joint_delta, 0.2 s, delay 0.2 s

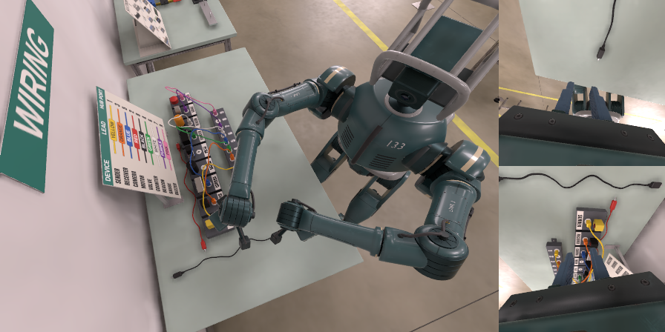R joints 111 8 -110 51 -79 106 -48, 578 -155 1033, -3 -36 -93, 100 -8 0, 30. L joints 111 9 -113 81 -49 92 44, 401 28 954, -38 14 -92, -34 -94 0, 30. Torso joints 335. Base. Camera 653 77 1740, -29 -38 -88, -74 67 -5

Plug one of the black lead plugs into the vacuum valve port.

R449408440363403446307500 L407410480352527571459500 B500500500
